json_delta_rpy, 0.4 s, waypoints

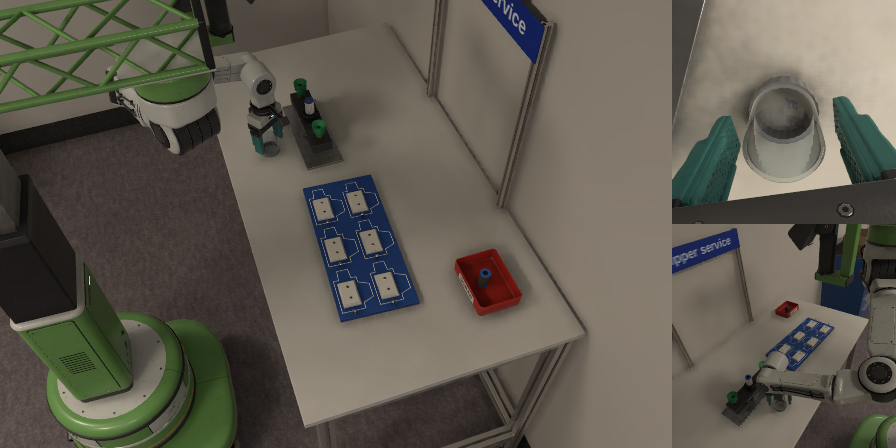R 519 368 40, 0 0 -100, -79 -62 0, 72. Base. Camera 395 -985 1348, 14 60 -79, 96 -27 -4

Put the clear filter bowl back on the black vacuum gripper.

{"arm": {"position": {"x": -0.8, "y": 0.1, "z": -8.0}, "rotation": {"roll": 0.0, "pitch": -0.1, "yaw": 0.0}, "grip": 0.45}}
